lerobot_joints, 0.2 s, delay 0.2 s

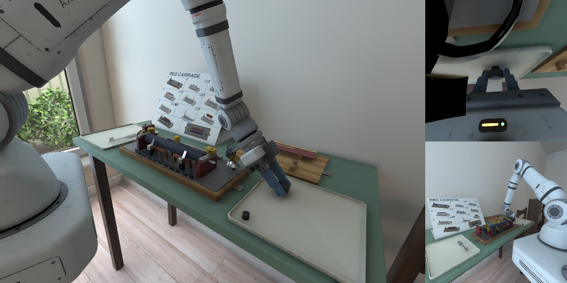R joints 2 42 116 -87 42 -32, 575 -170 23, 21 -68 -70, 95 30 -1, 36. Torso joints 467. Base. Camera 179 -402 307, 55 75 -37, 81 -58 4
{"j1.pos": 2.2, "j2.pos": 41.9, "j3.pos": 116.3, "j4.pos": -86.7, "j5.pos": 42.3, "j6.pos": -31.7, "grip.pos": 33, "t1.pos": 467.2, "forward.pos": 0.0, "left.pos": 0.0, "turn_left.pos": 0.0}

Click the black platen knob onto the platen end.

{"j1.pos": 2.6, "j2.pos": 40.3, "j3.pos": 116.8, "j4.pos": -85.0, "j5.pos": 40.8, "j6.pos": -33.8, "grip.pos": 0, "t1.pos": 467.4, "forward.pos": 0.0, "left.pos": 0.0, "turn_left.pos": 0.0}
